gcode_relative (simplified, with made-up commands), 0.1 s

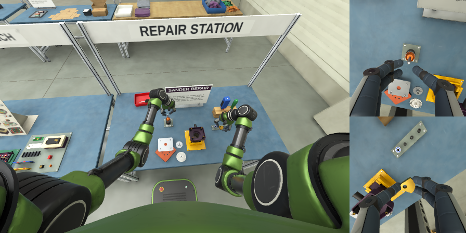R 471 -354 174, -1 -2 -100, -56 -83 2, 21, tips 0 -21 145, 12 18 146, -12 18 146. L 618 12 165, 7 10 -99, 7 -99 -9, 20, tips 0 19 145, 12 -18 147, -12 -18 147. Base. Head -4 58. Camera 103 -6 944, 53 -4 -85, -7 -100 0

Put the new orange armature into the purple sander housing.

T1 G91 G1 X0.0 Y0.0 Z0.0 A0.0 B0.0 C0.0 S6.6
T2 G91 G1 X0.2 Y0.1 Z-7.4 A0.0 B-0.2 C0.0 S19.6
